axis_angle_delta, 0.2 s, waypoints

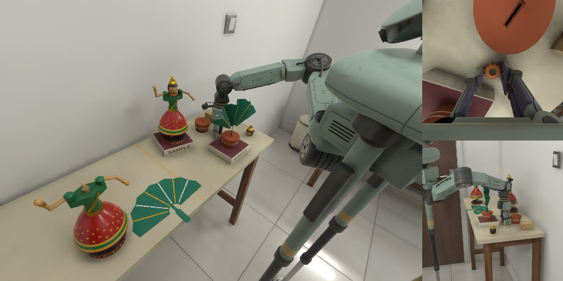R 663 110 819, 0 0 -100, 71 -70 0, 35. Base. Camera -19 547 1377, 68 -41 -60, -44 -89 11

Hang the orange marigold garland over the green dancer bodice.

position: -0.1 0.1 1.6; gripper: 2.9
